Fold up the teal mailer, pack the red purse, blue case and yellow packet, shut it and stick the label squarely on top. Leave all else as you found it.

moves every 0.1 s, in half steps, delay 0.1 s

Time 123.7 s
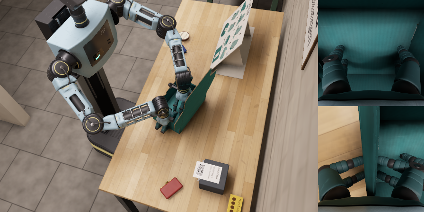C557 R474830430508599511558486580019t519482607i519517608m481518608r481482608e395776406 L496829458500600500559500581112t518566631i519434631m481434631r481566631e479759532

Rt500506497i500490493m500490493r500510494 Lt500499501r500495503
Rr500511493 Li500500499
Ri500490493m500490493
Rt500506496i500490492m500490492
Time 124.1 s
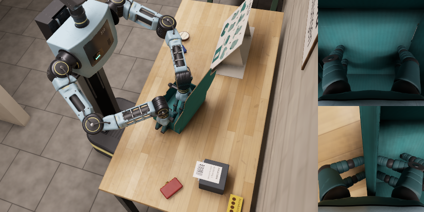C557 R474830430508599511558486580017t519483607i519516608m481516608r481483608e395776406 L496829458500600500559500581112t519566631i519435631m481435631r481567631e479759531

Ri500490492m500489492r500511492 Li500499500m500499500
Rt500506496i500490492r500512492
Ri500489491m500489491 Lr500493502
Rt500507496r500512491
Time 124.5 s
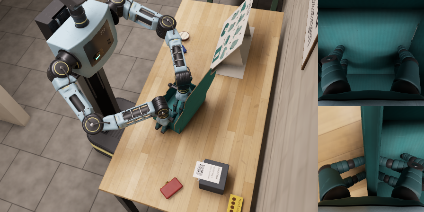C557 R474830430508599511558486580015t519484607i519515608m481515608r481484607e395776406 L496829458500600500559500581112t519566631i519434631m481434631r481567631e479759532

Ri500489491m500489490r500513491 Lt500498501
Rm500489490
Ri500489490m500488490r500513491
Rm500488489r500513490
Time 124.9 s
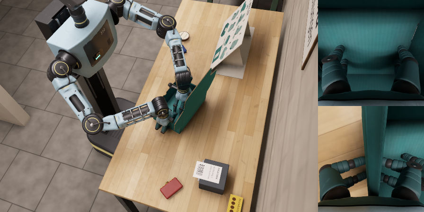C557 R474830430508599511558486580012t519485606i519513607m481513607r481485607e395776405 L496829458500600500559500581112t519566631i519434631m481434631r481566631e479759532

Rt500507495i500488489
Rm500488489r500514490
Rt500507495m500488488r500514489
Rt500507495i500488488m500488488 Li500499501
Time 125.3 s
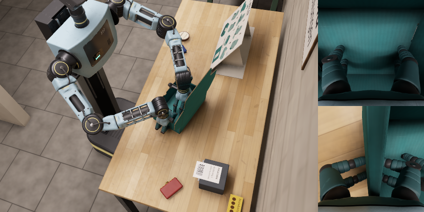C557 R474830430508599511558486580010t519486606i519512607m481512607r481486606e395776405 L496829458500600500559500581112t519566631i519434631m481434631r481566631e479759532

Rt500507495m500488487r500514489
Rt500508495m500487487
R502492505t500508494i500488487r500515488 Li500499500
Ri500488487m500487486
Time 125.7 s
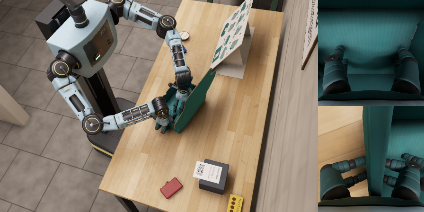C557 R474830429508599511558486580007t519487606i519510606m481510606r481487606e395776405 L496829458500600499559501581112t519566631i519434632m481434631r481566631e479759532

Lm500499499
Rt500507494i500489488m500488486r500514488 Li500499499
Ri500489488
Rt500508494m500488486r500515488
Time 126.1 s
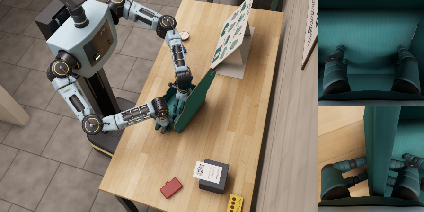C557 R473830429508599512558486580005t519488606i519508605m481509606r481488605e395776405 L496829458499600499559501581112t519566631i519434632m481434631r481566631e479759532

Lm500498500
Ri500489488r500514488
Rt500506494r500513489
R502496505492500504500t500504497i500493492m500492490r500510493 Lr500493503
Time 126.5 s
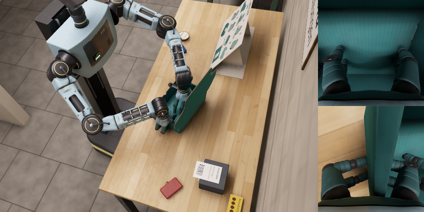C557 R473830429508599512558486580004t519488606i519508605m481508606r481489605e395776405 L496829458499600499559501581112t519566631i519434631m481434631r481566631e479759532

R501500503487500508500t500501498i500497495m500496493r500506496
R499506502483500511500t500498500i500501498m500500496r500502499
R499512502486500510500t500497501i500503499m500501498r500499500
R499518502489500507500t500497501i500503500m500502499r500499500
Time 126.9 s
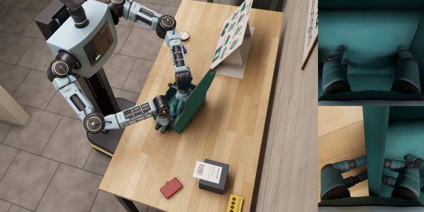C557 R473831429504600505559494580009t519486606i519511605m481511605r481487606e397775407 L496829458500600500559500581112t519566631i519434631m481434631r481566631e479759531

R500524500i500503501m500502500r500499501 Lr500493502
R499530502t500503500i500499501m500499501r500503500
R499536502496498505500t500503500r500503500
R499538502m500499501
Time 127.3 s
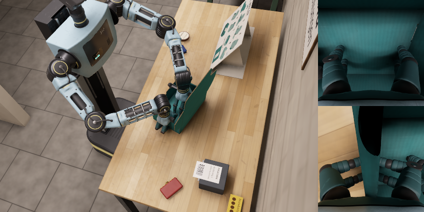C557 R473832429503600503559496581010t519486607i519512606m481512605r481487606e398775407 L496829458501600500559500581112t518566631i519434631m481434631r481566631e479759531

Ri500499500r500502500
Rm500500501 Li500500499
hold
Ri500500501
hold
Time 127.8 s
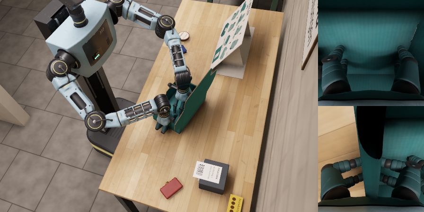C557 R473832429503600503559496581009t519487607i519512607m481512607r481487606e398775408 L496829458501600500558500581112t518566631i519434630m481434631r481566631e479759531

Ri500498499m500498499r500503499
Rt500504498i500495497m500494497r500506497 Li500500501m500499500r500494502
Rt500505497i500493495m500493495r500508496 Lt501498500
Rm500494496
hold
Lm500500499
hold
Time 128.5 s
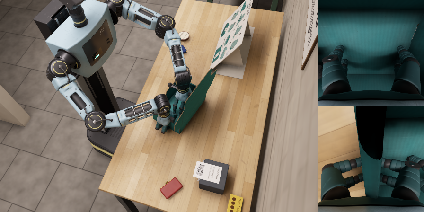C557 R473832429503600503559496581007t519488607i519511606m481511606r481488606e398775408 L496829458501600499558500581112t518566631i519434631m481434631r481566631e479759531

hold
R499520504m500494496
R499506504i500493495m500493495r500508495 Lt501498501r500494502
R499504502t500505497
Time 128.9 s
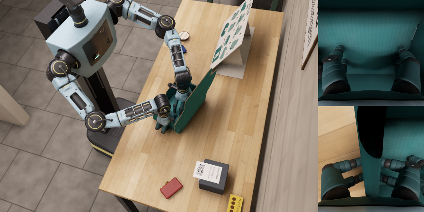C557 R473832429502600503559497581005t519488607i519509606m481509606r481488606e398775408 L496829458500600500559500581112t519566630i519434631m481434630r481566631e479759531

Li500501501
Rt500506497i500493496m500493496r500510495 Lt500498502m500500501
hold
Rt500506496r500510494
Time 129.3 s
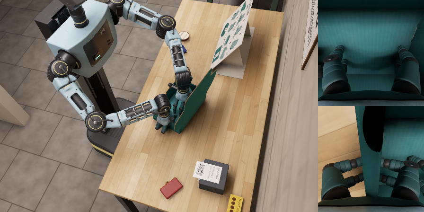C557 R473832429502600502559497581004t519489607i519509606m481509606r481489607e398775407 L496829458500600500559500581112t519566631i519434631m481434631r481566631e479759531

R501506504i500493495m500493495
R501510504499500502500i500494495r500509494
R501518504t500505497i500494496m500494496
R501526504 Lm500499500r500494503
R501534504i500495497r500508495
R501538504t500504497m500495496
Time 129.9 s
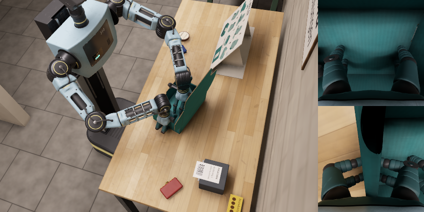C557 R473832429503600502559497581004t519489607i519509606m481509606r481489607e398775408 L496829458500600500559500581112t519566632i519434632m481434631r481566631e479759531

Rr500507496 Lt500497500
Rm500495497 Li500500499
hold
Lm500499499
